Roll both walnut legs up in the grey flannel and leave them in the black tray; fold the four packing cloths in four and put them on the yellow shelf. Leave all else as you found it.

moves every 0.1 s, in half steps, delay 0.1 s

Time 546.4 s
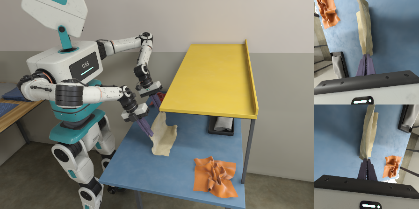C531 R477680473539592497589462476003e421583414 L491680525535592483411538524003e474596608

R446554515505500521500 L446554515507500519500
R446554515505500520500 L444556515507500521500
R446554515503500520500 L446554515507500521500
R448552514503500520500 L448550514505500520500
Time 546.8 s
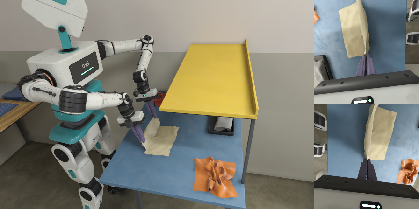C531 R465692476525597500594476475003e423590415 L479692528521597488406524525003e475600606

R451546513505500520500e507524508 L452544515505500520500
R456540513505500520500 L456540513507500519500
R462532511503502516500 L461534509507500514500
R467528509503500514500 L465528508507500513500e504508488
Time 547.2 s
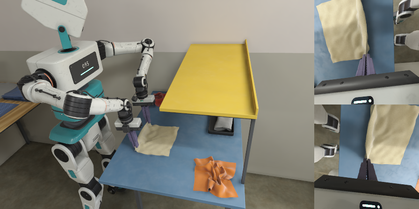C531 R455702479510599503596491474003e424595417 L469702531508599493404509526003e475605605

R472524505502500512500 L473522507504500511500e503504490
R477518506501500510500 L479518507503500509500
R483512506500500506500 L483512506502500506500
R489508504499500504500 L488506502501500504500
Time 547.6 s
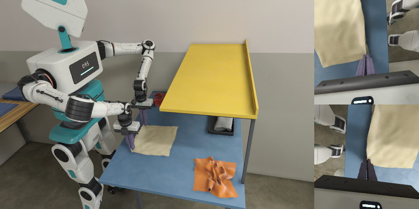C531 R449706480502600504597499474003e425599417 L463706532500600496404501526003e476607602

hold
L500502500
hold
hold
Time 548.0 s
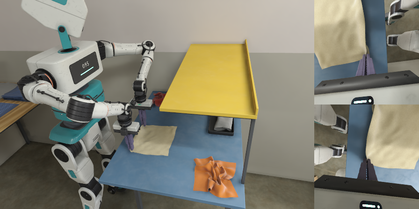C531 R448707481501600504597500474003e425600418 L462707533499600496404500526003e476608602

R502500499500500500533 L500498500500500500533
hold
R500500500
hold
hold
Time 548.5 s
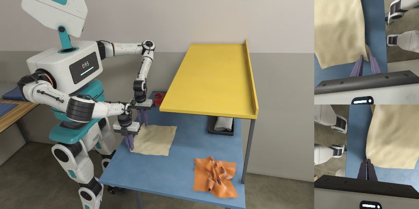C531 R448707481501600504597500474014e425600418 L462707533499600496404500526035e476608602

hold
hold
R499500498
hold
hold
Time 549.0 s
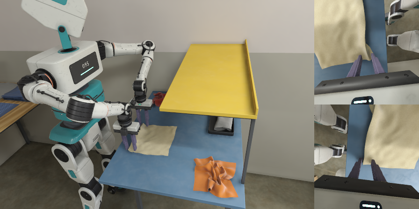C531 R448707480501600504597500474036e425600418 L462707533499600496404500526036e476608602

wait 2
L500500500502500499500
R500498500500502500500
hold
R501492497498500501500 L502492499
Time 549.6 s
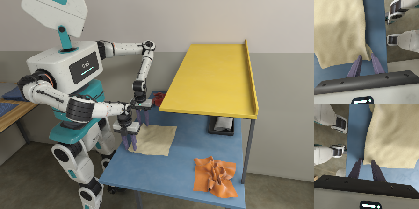C531 R448707480501600504596500473036e425600418 L462707533499600497404500526036e476608601

R501482497498500501504 L502480499500500500504
R502468499498500501500 L503468501502500499500
R504460499498500501500 L504460501
R511460496 L512460498503500501500
